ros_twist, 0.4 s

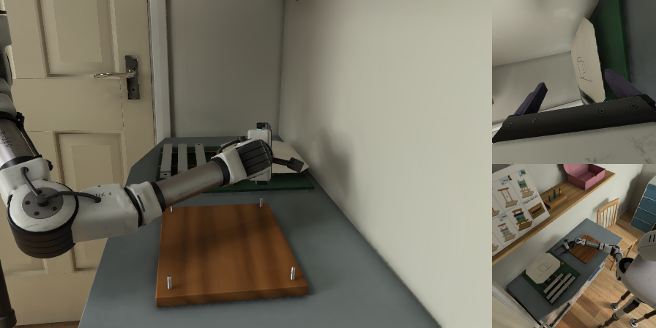R 818 91 97, 35 91 -24, -1 -25 -97, 110. Base. Camera 610 -831 402, 16 93 -34, 99 -16 2

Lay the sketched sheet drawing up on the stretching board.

twist: {linear: {x: 0.047, y: 0.067, z: -0.029}, angular: {x: 0.00, y: 0.00, z: 0.00}}
gripper: {position: 0.110}
cmd_vel: {linear: {x: 0.000, y: 0.000}, angular: {z: 0.000}}
